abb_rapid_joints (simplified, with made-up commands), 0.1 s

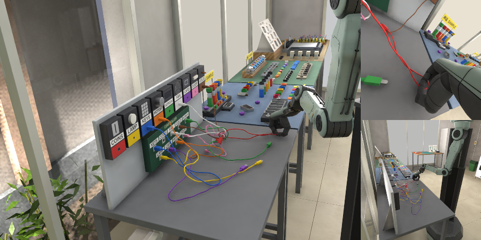R joints 111 6 89 22 -65 -37, -29 -508 853, 1 1 -100, 21 -98 0, 0, tips 23 46 129, 25 62 131, 8 54 76, -13 52 67. Torso joints 778. Base. Camera 825 767 1550, -26 -89 -36, -95 31 -8
MoveAbsJ [111.5,5.9,88.9,21.7,-64.7,-37.2], v10, fine, tool0;
g_MoveTo 0.0;
Set_thumb [22.7,46.1,128.8];
Set_index [25.2,61.7,130.6];
Set_middle [8.2,53.9,76.1];
Set_ring [-13.4,51.9,67.1];
Set_torso [777.8];
Set_base [0.0,0.0,0.0];

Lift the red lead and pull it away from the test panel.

Set_thumb [22.7,43.6,127.8];
Set_index [24.7,67.2,129.5];
Set_middle [8.2,53.4,79.6];
Set_ring [-13.4,50.4,71.6];
